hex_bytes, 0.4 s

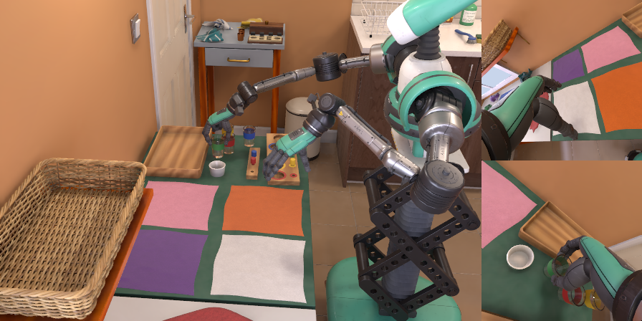R -78 914 1649, -1 100 0, -100 -1 10, 41, tips 15 18 124, 24 73 125, 6 75 125, -10 41 57, -22 41 52. L 132 747 1187, 0 100 0, 98 0 20, 96, tips 15 12 123, 21 -106 124, 4 -106 125, -13 -107 122, -28 -104 102. Base. Camera 1782, 0 52 86, 100 -1 0

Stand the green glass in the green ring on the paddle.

7D771D610800800800BB38008008008008008008008008007FA8107F47FA8107F0800800800800800800000800800800800800800800800800800800800800800800800800800
